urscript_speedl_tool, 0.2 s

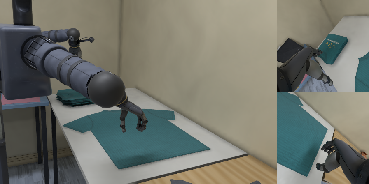R -7 440 1003, 0 100 0, 90 0 44, 52, tips 15 14 124, 21 80 126, 4 81 125, -12 81 122, -28 83 109. L -362 290 1593, 0 100 0, 14 0 -99, 96, tips 15 12 123, 21 -106 124, 4 -106 125, -13 -107 122, -28 -104 102. Base. Camera 603, 1 27 96, 100 -5 0

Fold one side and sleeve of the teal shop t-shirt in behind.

speedl(in_tool([0.000, -0.004, 0.011, 0.00, 0.00, 0.00]), a=5) # right
rq_move(141) # right
set_thumb([0.000, 0.023, 0.002]) # right
set_index([0.000, -0.023, 0.000]) # right
set_middle([0.000, -0.022, 0.001]) # right
set_ring([0.000, -0.024, 0.000]) # right
set_little([0.000, -0.025, 0.000]) # right
speedl(in_tool([0.001, 0.003, 0.032, 0.00, 0.00, 0.08]), a=5) # left
rq_move(0) # left
set_thumb([0.000, -0.030, 0.010]) # left
set_index([0.000, 0.015, 0.005]) # left
set_middle([0.000, 0.010, 0.000]) # left
set_ring([0.000, 0.015, 0.000]) # left
set_little([0.000, 0.010, 0.005]) # left
set_base([0.000, 0.000, 0.00])
